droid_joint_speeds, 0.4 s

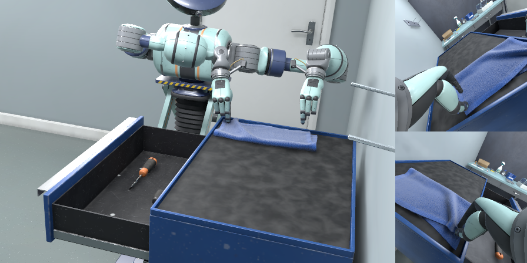R joints 108 -11 -93 96 -113 79 -72, 417 245 185, -2 20 -98, 99 13 1, 0, tips 16 38 124, 16 55 125, 7 45 63, -10 43 55. L joints 109 107 -86 123 85 -71 17, 396 494 219, 8 1 -100, -100 1 -7, 13, tips 15 -27 124, 15 -66 125, 6 -43 74, -10 -40 66. Torso joints 322. Camera 1979 574 779, -89 -25 -38, -29 96 6

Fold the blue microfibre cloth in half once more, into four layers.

[0.00, 0.00, 0.00, 0.01, 0.00, 0.00, 0.00, 1.00, 0.000, 0.000, 0.000, 0.000, 0.000, 0.000, 0.000, 0.000, 0.000, 0.000, 0.000, 0.000, -0.07, 0.03, -0.08, -0.01, -0.04, 0.12, -0.02, 0.86, 0.000, 0.000, 0.000, 0.000, 0.000, 0.000, 0.000, 0.000, 0.000, 0.000, 0.000, 0.000, 0.000]
